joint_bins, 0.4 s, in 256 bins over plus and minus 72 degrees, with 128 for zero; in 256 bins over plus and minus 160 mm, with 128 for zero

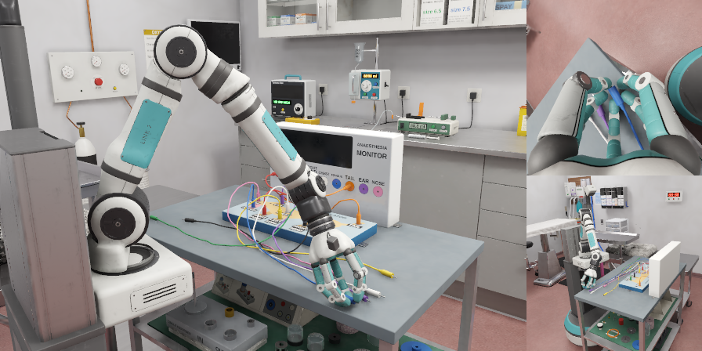R joints 25 18 127 -59 35 -65, 431 -309 25, 0 -55 -84, 0 84 -55, 25, tips 0 -20 146, 20 -6 146, 12 16 146, -13 17 146, -18 -6 146. Torso joints 602. Base. Camera -259 -909 537, 59 77 -26, 79 -61 -2

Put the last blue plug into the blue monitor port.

121 131 131 107 138 154 39 128 128 128 128 128 128 128 128 128 128 128 128 128 128 128 128 128 128 128
